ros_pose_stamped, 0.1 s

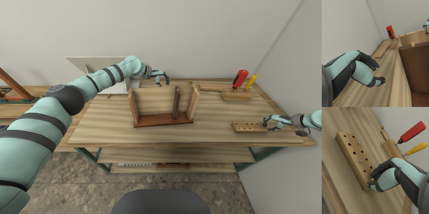R 458 -589 59, 0 0 -100, 94 35 0, 16, tips 13 25 105, 18 53 106, 4 54 105. L 637 -25 210, -12 -42 -90, -69 69 -23, 30, tips 13 -18 104, 18 -60 106, 4 -60 106. Base. Head 0 42. Camera 117 -3 580, 69 0 -73, 0 -100 0
right_pose: {position: {x: 0.4577, y: -0.5895, z: 0.0587}, orientation: {x: 0.571, y: 0.821, z: 0.000, w: 0.001}}
right_gripper: {position: 0.0164}
right_thumb: {thumb_x: 0.0125, thumb_y: 0.0245, thumb_z: 0.1046}
right_index: {index_x: 0.0175, index_y: 0.0534, index_z: 0.1057}
right_middle: {middle_x: 0.0036, middle_y: 0.0536, middle_z: 0.1054}
left_pose: {position: {x: 0.6367, y: -0.0251, z: 0.2098}, orientation: {x: 0.352, y: -0.909, z: 0.181, w: 0.135}}
left_gripper: {position: 0.0296}
left_thumb: {thumb_x: 0.0129, thumb_y: -0.0181, thumb_z: 0.1044}
left_index: {index_x: 0.0176, index_y: -0.0602, index_z: 0.1056}
left_middle: {middle_x: 0.0039, middle_y: -0.0604, middle_z: 0.1056}
base: {forward: 0.0000, left: 0.0000, turn_left: 0.000}
head: {pan: -0.001, tilt: 0.732}

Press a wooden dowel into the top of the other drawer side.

right_pose: {position: {x: 0.4575, y: -0.5888, z: 0.0576}, orientation: {x: 0.571, y: 0.821, z: -0.001, w: 0.001}}
right_gripper: {position: 0.0170}
right_thumb: {thumb_x: 0.0124, thumb_y: 0.0245, thumb_z: 0.1045}
right_index: {index_x: 0.0176, index_y: 0.0534, index_z: 0.1057}
right_middle: {middle_x: 0.0035, middle_y: 0.0539, middle_z: 0.1056}
left_pose: {position: {x: 0.6369, y: -0.0246, z: 0.2098}, orientation: {x: 0.352, y: -0.909, z: 0.181, w: 0.135}}
left_gripper: {position: 0.0293}
left_thumb: {thumb_x: 0.0122, thumb_y: -0.0181, thumb_z: 0.1051}
left_index: {index_x: 0.0176, index_y: -0.0604, index_z: 0.1056}
left_middle: {middle_x: 0.0039, middle_y: -0.0606, middle_z: 0.1057}
base: {forward: 0.0001, left: 0.0000, turn_left: 0.000}
